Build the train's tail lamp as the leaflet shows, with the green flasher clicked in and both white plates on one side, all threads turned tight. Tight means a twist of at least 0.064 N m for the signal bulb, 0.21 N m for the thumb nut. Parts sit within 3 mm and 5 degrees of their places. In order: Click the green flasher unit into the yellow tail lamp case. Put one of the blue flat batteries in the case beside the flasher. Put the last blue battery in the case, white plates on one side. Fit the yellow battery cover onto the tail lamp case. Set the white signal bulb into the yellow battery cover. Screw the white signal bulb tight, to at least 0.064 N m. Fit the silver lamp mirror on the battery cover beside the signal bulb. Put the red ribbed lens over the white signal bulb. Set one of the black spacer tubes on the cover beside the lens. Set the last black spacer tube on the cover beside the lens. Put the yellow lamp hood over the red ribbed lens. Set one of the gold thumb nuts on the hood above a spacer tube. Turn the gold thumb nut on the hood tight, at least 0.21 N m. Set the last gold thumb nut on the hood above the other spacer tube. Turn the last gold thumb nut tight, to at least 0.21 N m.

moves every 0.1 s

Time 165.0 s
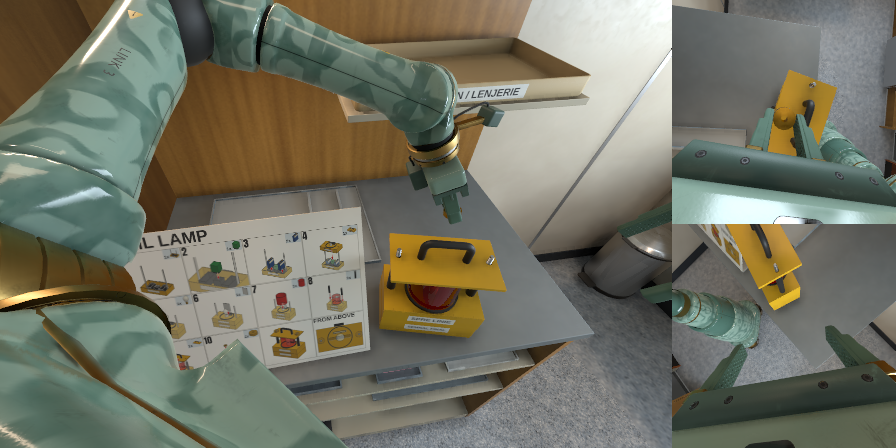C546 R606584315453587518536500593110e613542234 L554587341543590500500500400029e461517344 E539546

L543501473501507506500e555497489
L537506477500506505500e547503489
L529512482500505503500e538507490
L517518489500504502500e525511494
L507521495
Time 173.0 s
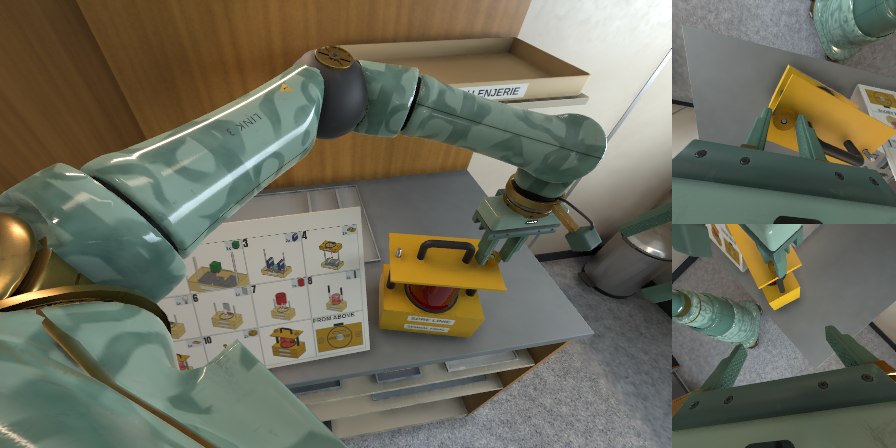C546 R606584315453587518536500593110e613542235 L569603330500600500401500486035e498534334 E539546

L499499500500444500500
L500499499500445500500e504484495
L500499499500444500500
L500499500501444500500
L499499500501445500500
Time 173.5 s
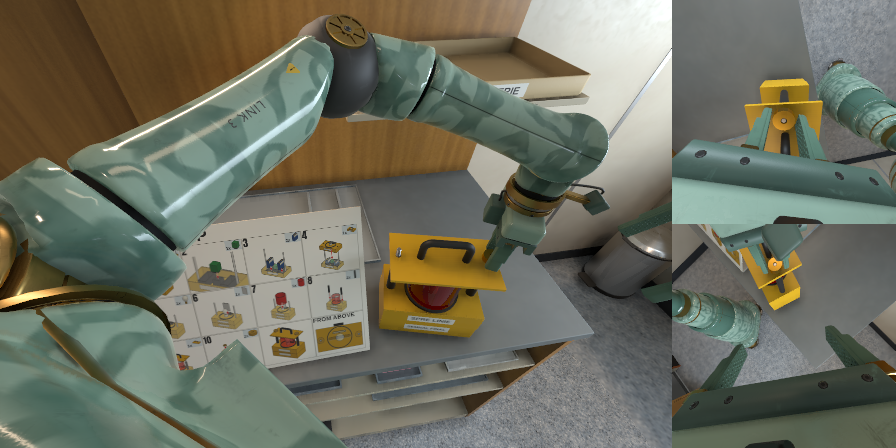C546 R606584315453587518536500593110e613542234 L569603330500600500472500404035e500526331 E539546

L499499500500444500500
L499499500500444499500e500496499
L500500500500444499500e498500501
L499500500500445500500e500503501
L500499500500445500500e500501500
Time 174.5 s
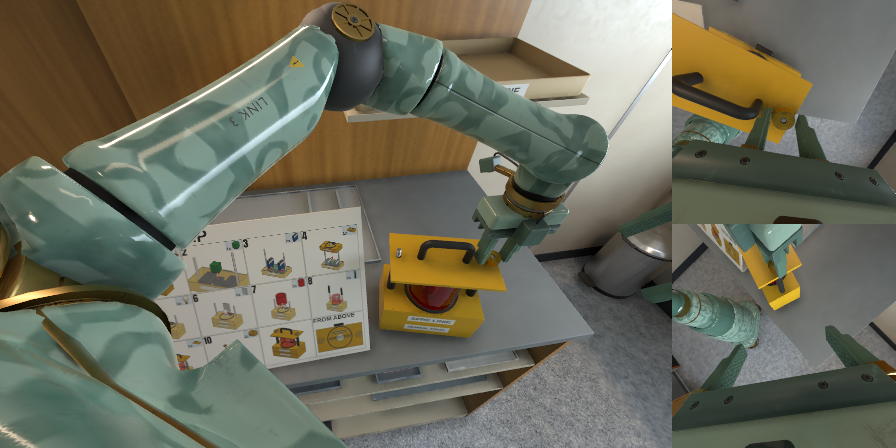C546 R606584315453587518536500593110e613542234 L569603330500600500598500521035e501524330 E539546

L500499499500445500500
L499499499500448500500
L500499500500467500500
L500499500500488500500
hold
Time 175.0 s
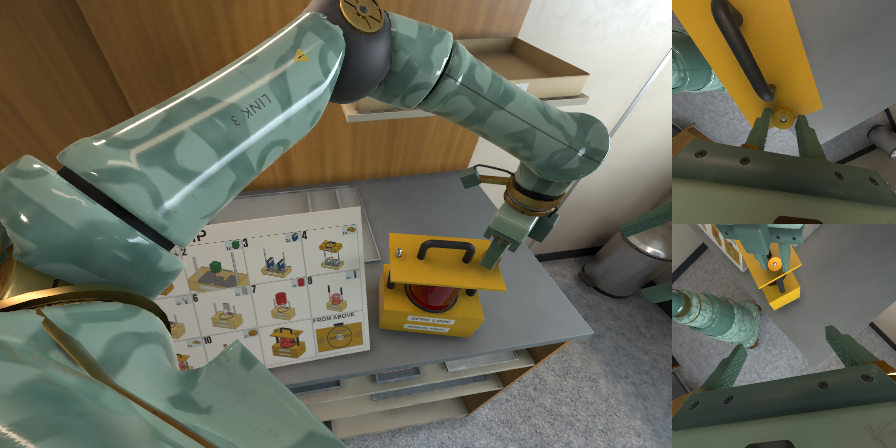C546 R606584315453587518536500593110e613542234 L569603330500600500568500573035e502521328 E539546

hold
L499500499500524500490
L499500499500547500500
L499500500500556500500
L500500500500556500500
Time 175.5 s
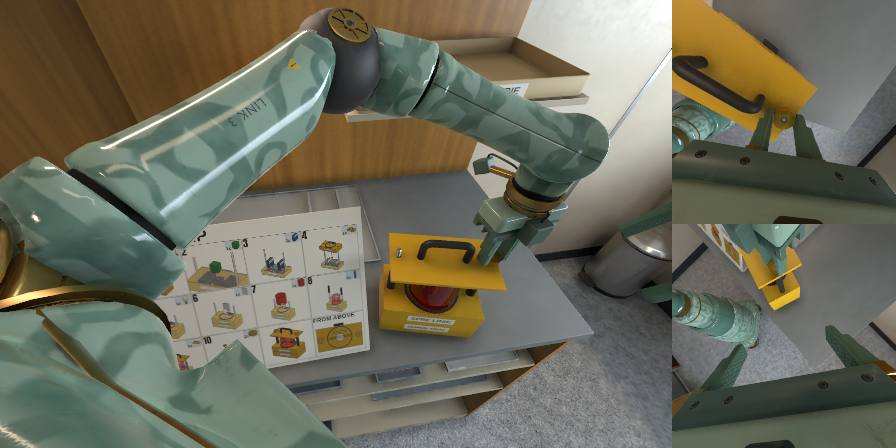C546 R606584315453587518536500593110e613542234 L569603330500600500596500527028e500525331 E539546

L500500500499557500500
L500500499499556500500
L500501499500556500500
L500501499500557500500
L500501499500557500500e499511502
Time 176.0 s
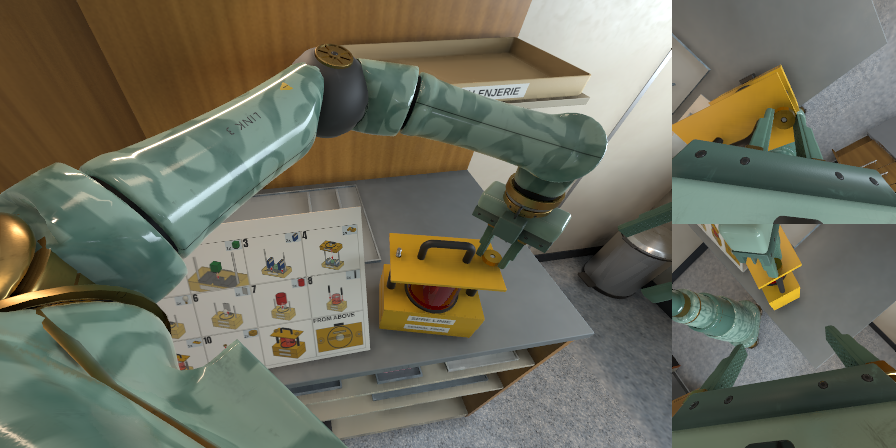C546 R606584315453587518536500593110e614542234 L569603330500600500572500430028e498533334 E539546

L500501499499556500500
L500501499499556501500
L500501499500556501500
L500501499500557500500
L500501498499557500500
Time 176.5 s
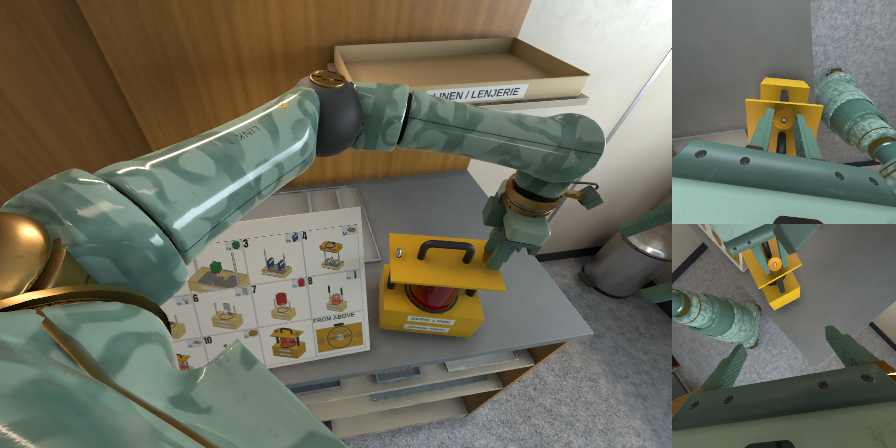C546 R606584315453587518536500593110e613542235 L569603330500600500466500406028e497540335 E539546

L500501498499556500500
L500501498500557500500
L500501498500557500500
L500501499500556501500
L500501498499556501500
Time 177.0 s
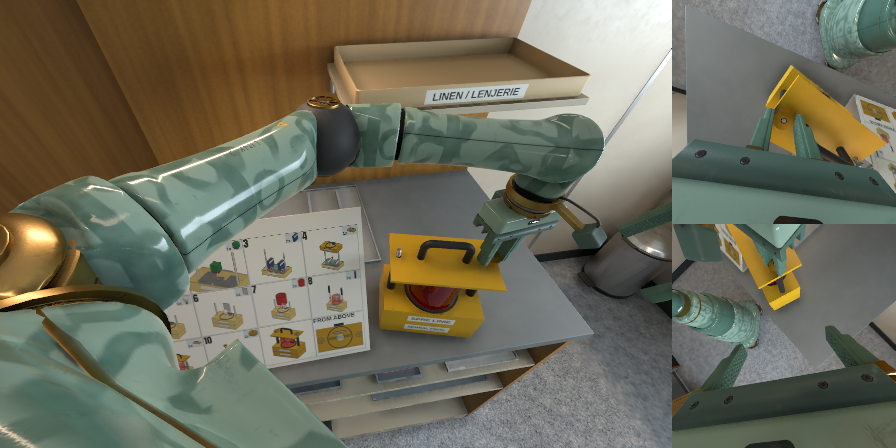C546 R606584315453587518536500593110e614542235 L569603330500600500402500482028e497547334 E539546

L500501498499557500500
L500501498499557500500
L500501498500557500500
L500501498500557500500
L501501498499549500500
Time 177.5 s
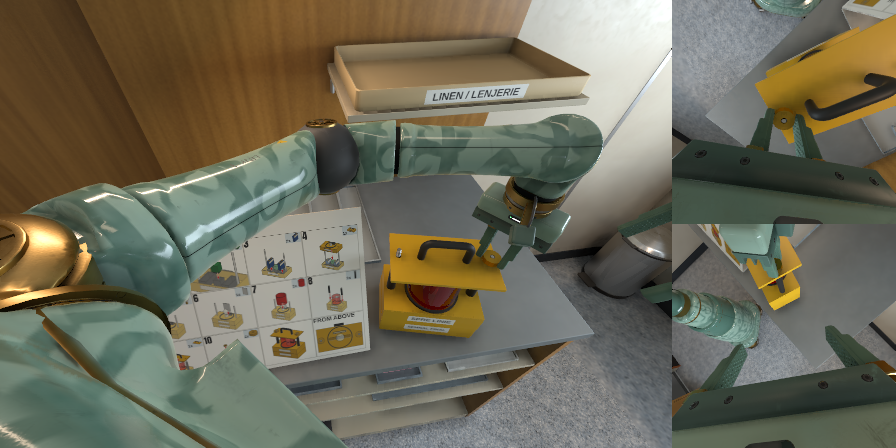C546 R606584315453587518536500593110e614542234 L569603330500600501428500569028e497553333 E539546

L501501498499510500500
L501501498500468499510
L500501498500447499507
L500500499500443500500
L500499500500443500500e501484503
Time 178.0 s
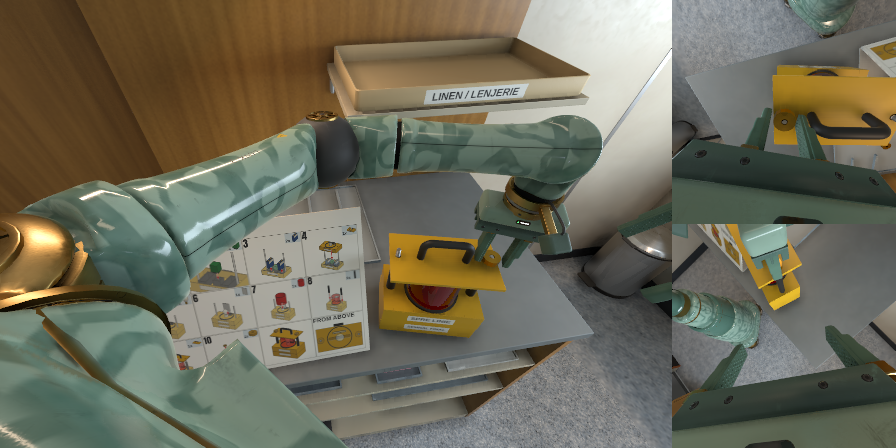C546 R606584315453587518536500593110e613542234 L569604330500600500402500520035e497551334 E539546

L500499499500444500500
L499499500500444500500
L499499500500444500500
L500499500500443500500
L500499499501443500500
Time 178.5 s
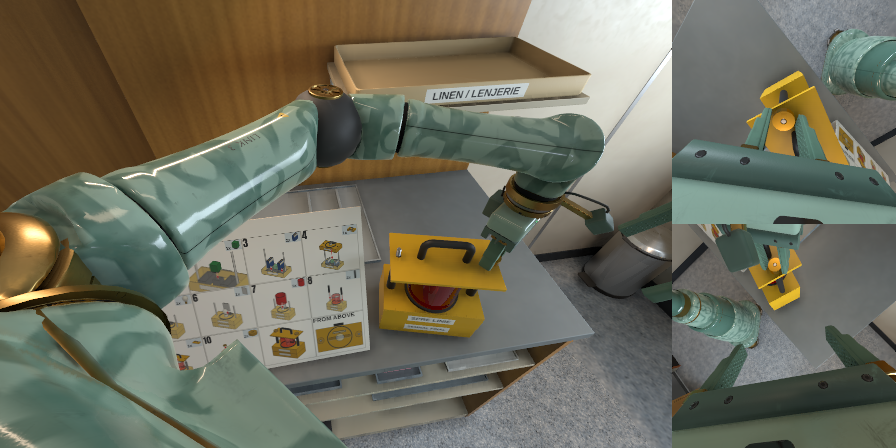C546 R606584315453587518536500593110e614542234 L569603330500600500426500433035e497544334 E539546

L500499499501444500500
L499499499500444499500
L499499500500444499500
L499499501500444500500
L500500500500443500500
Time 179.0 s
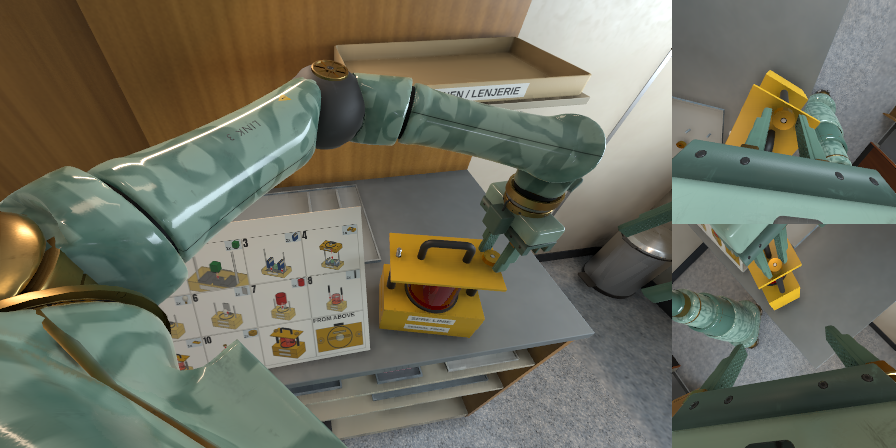C546 R606584315453587518536500593110e614542234 L569603330500600500531500405035e497537334 E539546

L500499499500444500500e503484497
L499499500500444500500
L499499500500443500500
L499500500500444499500
L500499500501444499500
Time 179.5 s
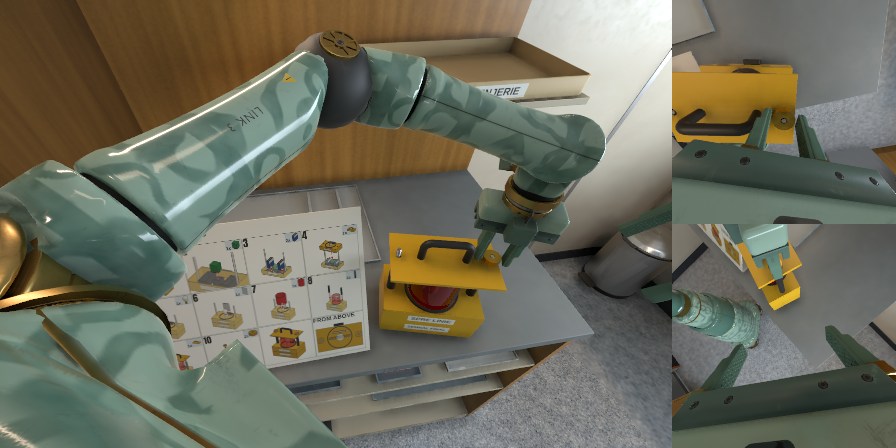C546 R606584315453587518536500593110e613542234 L569603330500600500598500479035e499530333 E539546

L500499499500444500500
L500499499500444500500
L500499500500444500500e506483492
L499499500500448500500
L499499500501467500500
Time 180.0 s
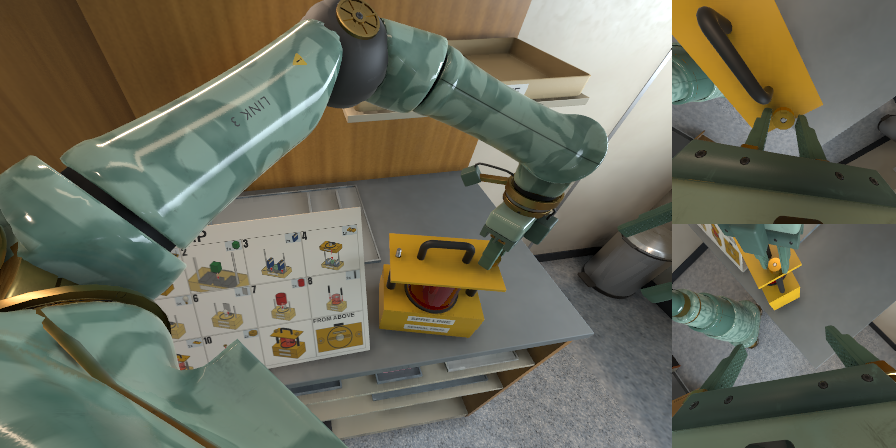C546 R606584315453587518536500593110e613542235 L569604330500600500572500570035e502522329 E539546

L499500499500488500500
L500499500
hold
L499499500500504500489
L499500499500523500500
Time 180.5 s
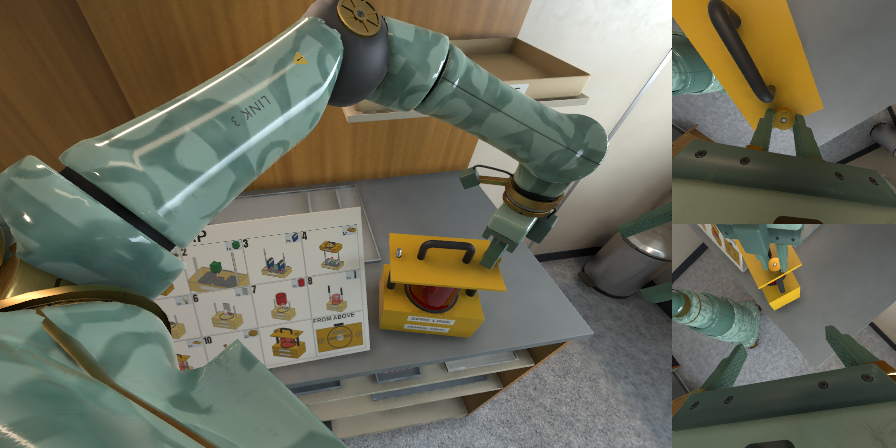C546 R606584315453587518536500593110e613542235 L569603330500600500573500568027e502522329 E539546

L500500499500544500500
L500500499500555500500
L500500499500557500500
L500500499500557500500
L500500499499557500500
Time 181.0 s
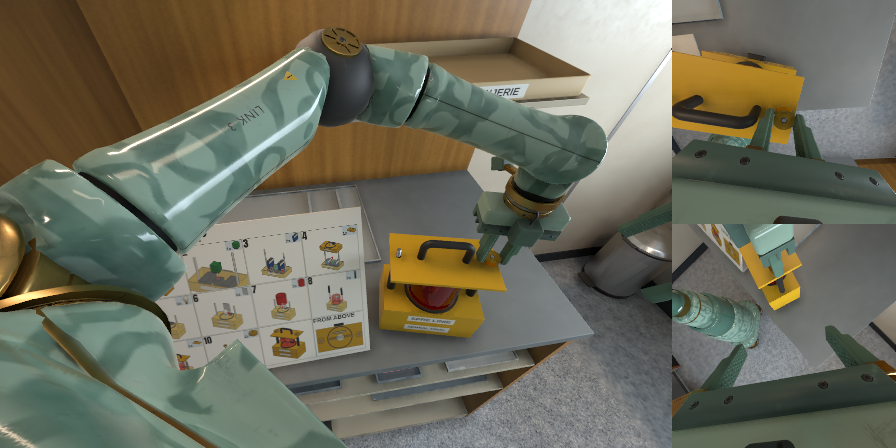C546 R606584315453587518536500593110e613542234 L569603330500600501599500485028e499529332 E539546

L500500499499556500500e496512504
L500500499499556500500
L500501499500556500500
L500501499500556500500
L500501499500556501500
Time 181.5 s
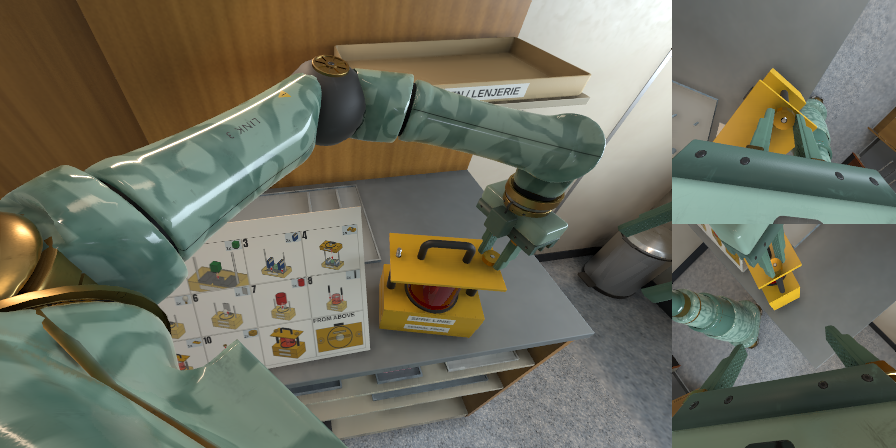C546 R606584315453587518536500593110e614542234 L569603330500600500528500404028e498536334 E539546

L500501499500557501500
L500501498500557500500
L500501498499556500500
L500501498499556500500
L500501498500556500500
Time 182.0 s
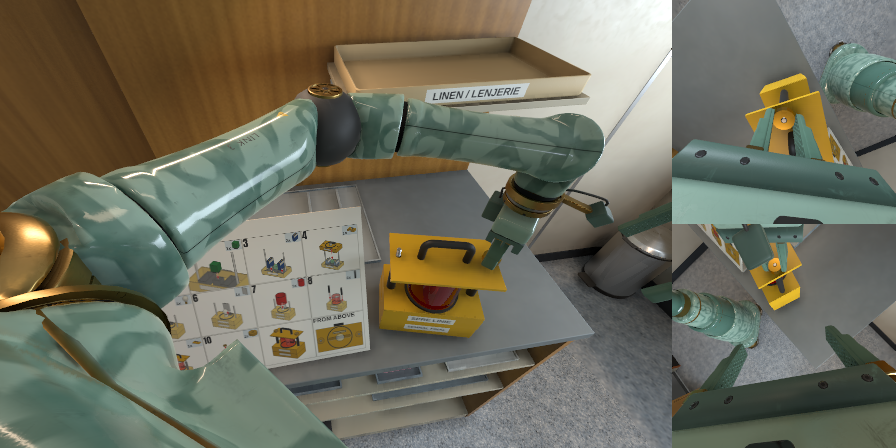C546 R606584315453587518536500593110e614542234 L569603330500600500431500428028e497543335 E539546

L500501498500556500500
L500501498499557500500e500509499
L500501498499557500500
L500501498500557501500
L500501498500556501500
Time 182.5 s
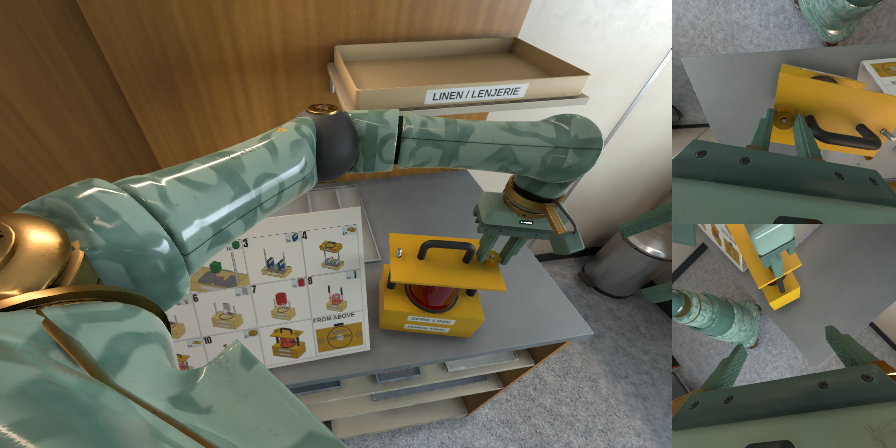C546 R606584315453587518536500593110e614542234 L569603330500600501403500524028e497549334 E539546

L500501498499556500500
L500501498499557500500
L500501498499549500500
L500501498500511500500
L500501498500469500510
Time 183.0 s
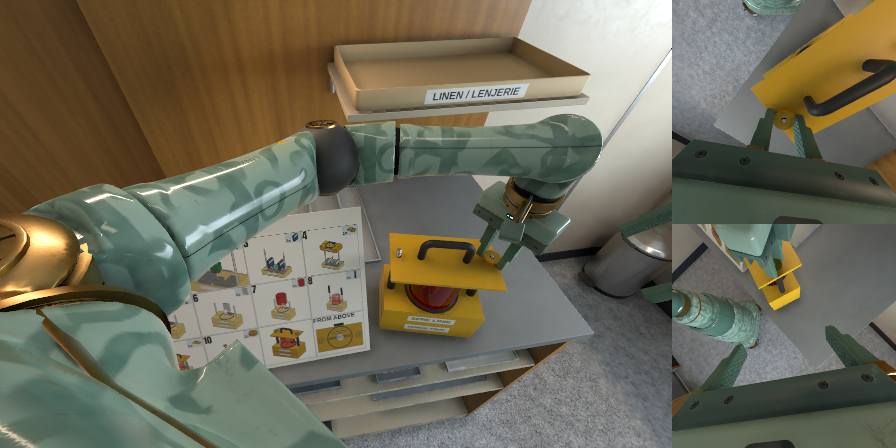C546 R606584315453587518536500593110e614542234 L569603330500600501433500574028e497554333 E539546

L500501498500447500507
L500500499500442500500
L500499499500443500500
L499499500500444500500
L499499499500444499500
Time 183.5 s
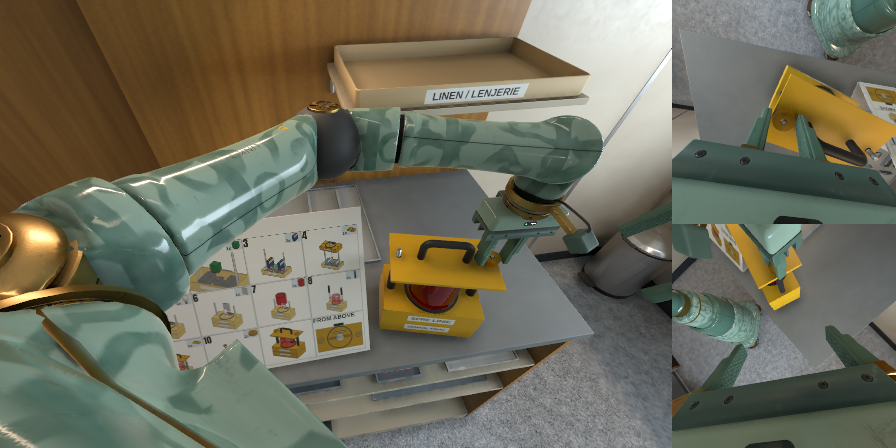C546 R606584315453587518536500593110e614542234 L569604330500600500402500479035e497548334 E539546

L500499500501444499500
L500499500500443500500
L500499500500443500500
L499499499500443500500
L499499499500444500500
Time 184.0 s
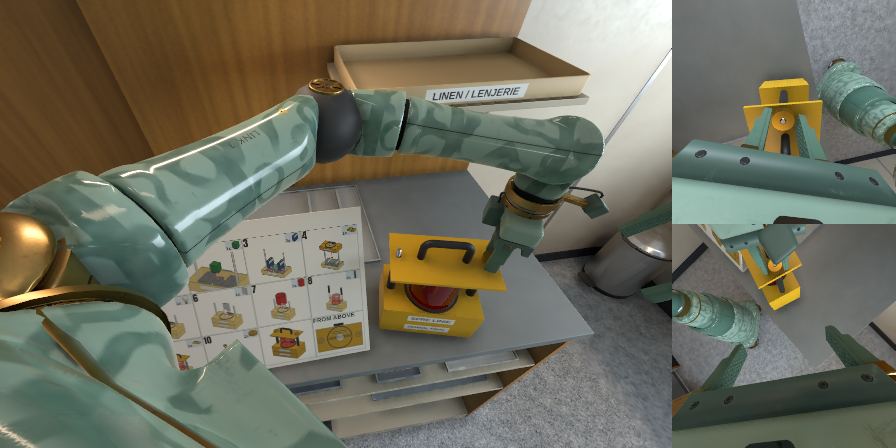C546 R606584315453587518536500593110e613542234 L569604330500600500470500405035e497542335 E539546

L500499500500444500500e501485499
L500500500500444500500
L500499500500444500500
L499499500500444500500
L499499500500444499500
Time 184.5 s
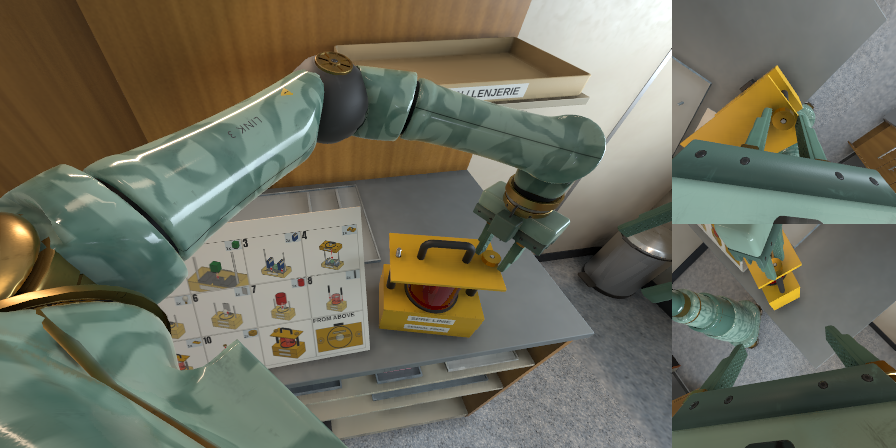C546 R606584315453587518536500593110e613542234 L569604330500600500567500426035e498535334 E539546

L499499499500443499500
L500499500501444500500e504483495
L500500500500444500500
L500499500500443500500
L499499500500443500500
